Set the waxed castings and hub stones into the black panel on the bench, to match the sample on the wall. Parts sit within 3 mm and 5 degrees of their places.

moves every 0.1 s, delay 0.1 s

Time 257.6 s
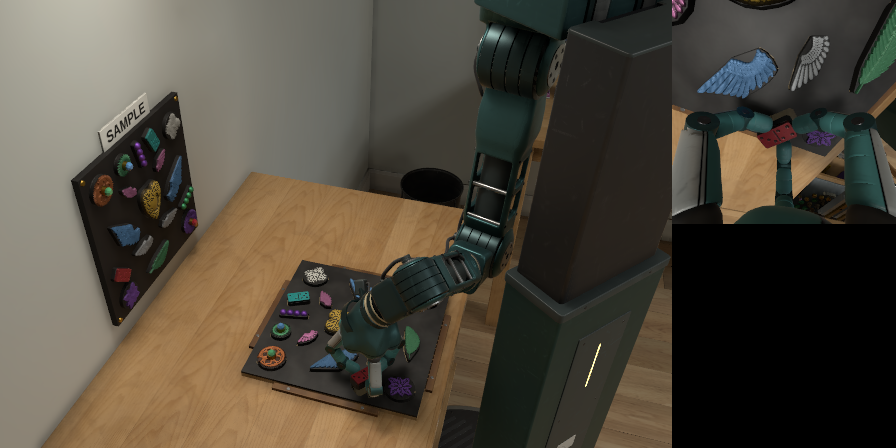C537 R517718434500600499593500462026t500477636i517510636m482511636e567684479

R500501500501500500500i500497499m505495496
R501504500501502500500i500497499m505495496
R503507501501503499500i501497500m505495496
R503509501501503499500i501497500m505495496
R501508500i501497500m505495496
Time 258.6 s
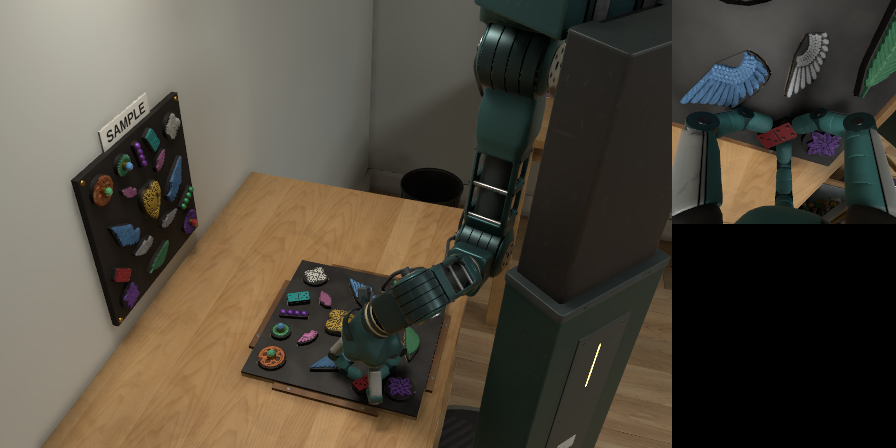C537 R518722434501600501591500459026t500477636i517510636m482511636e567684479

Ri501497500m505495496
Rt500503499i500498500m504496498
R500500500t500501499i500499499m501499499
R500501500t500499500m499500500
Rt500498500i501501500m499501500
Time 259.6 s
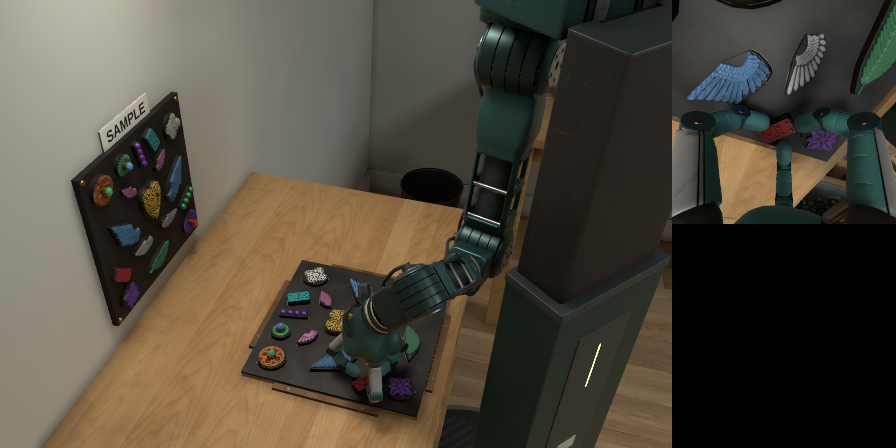C537 R518719434501600501591500459035t500472636i520512636m478513636e567684478

R471471522500504500500t500485515i516509516m488507514
R461473531500506500500m489506511
R456474536500507500500
R455472537500507501500
R455472536500507501500
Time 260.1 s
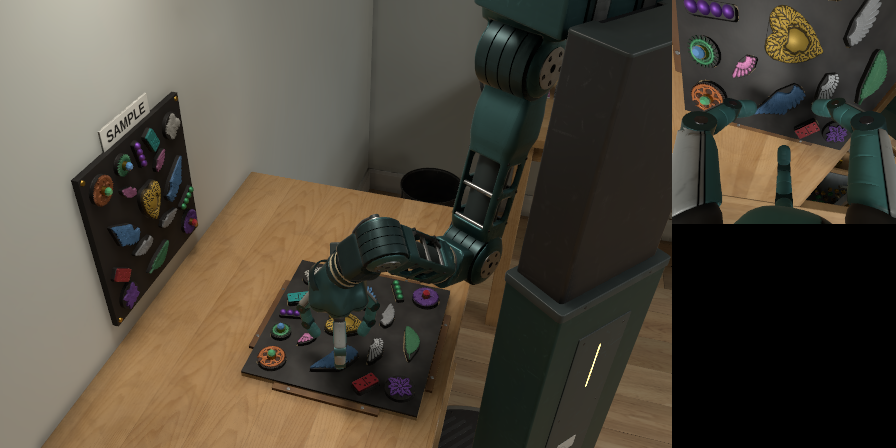C537 R502705446501600500588499452075t500455652i540523652m460523652e559683473

R456472535501507501500t500499500
R458474533501506501500
R463477530501506501500
R470481524500505501500
R478485518500504501500
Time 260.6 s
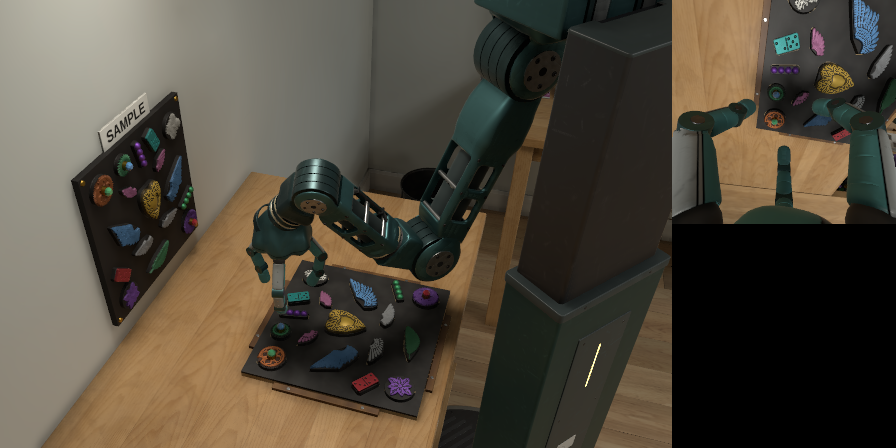C537 R480691463500600500582500442076t500454652i540523653m460523652e540678471

R485490512
R491495507
R496498503
R499499501
hold
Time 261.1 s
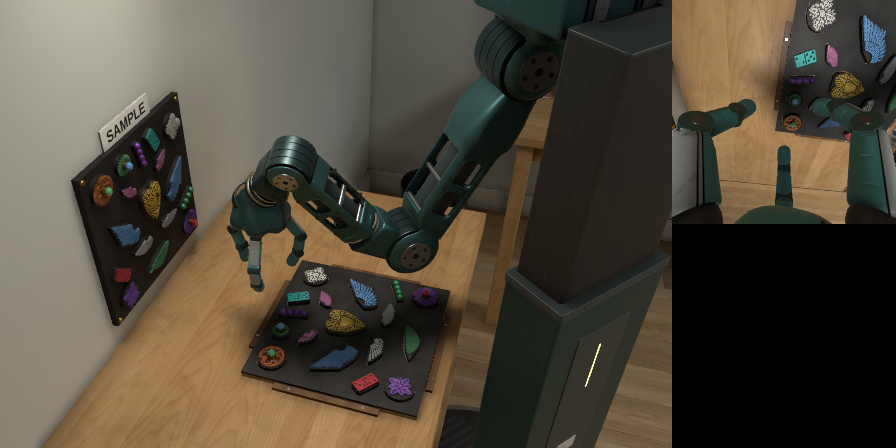C537 R473687469500600500579500439076t500454652i540523653m460523652e533675472

R500500500500501500500
hold
hold
hold
hold
hold
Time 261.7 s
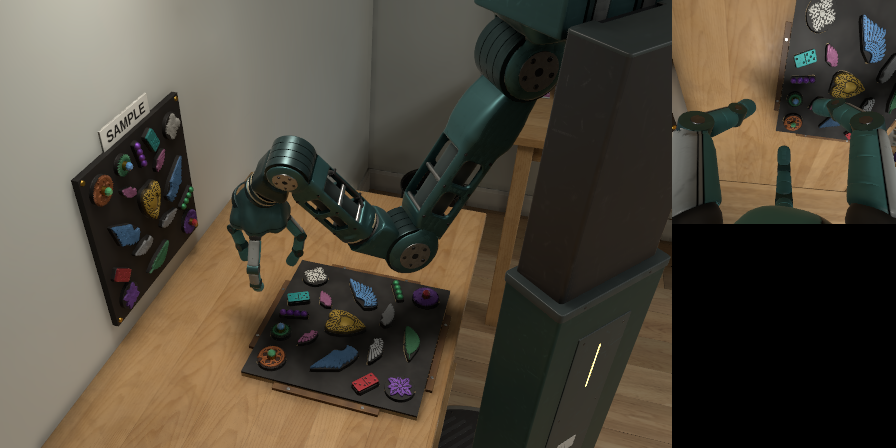C537 R473687469500600500579500439076t500454652i540523653m460523652e532675472

hold
hold
hold
hold
hold
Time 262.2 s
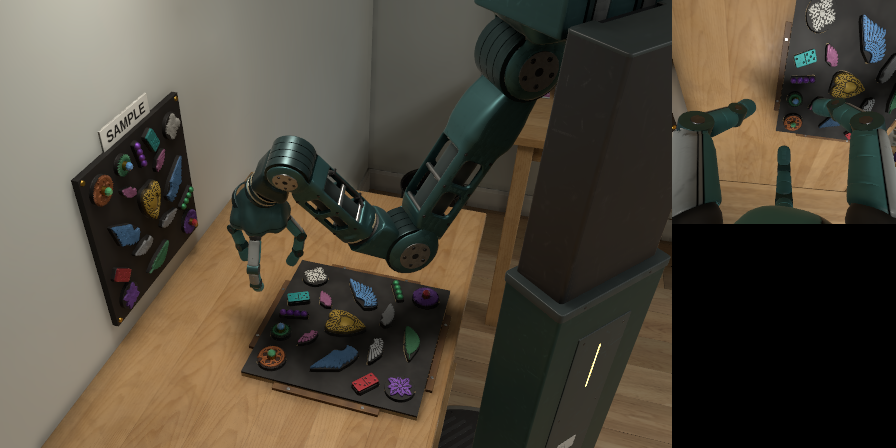C537 R473687469500600500579500439076t500454652i540523653m460523652e532675472

done
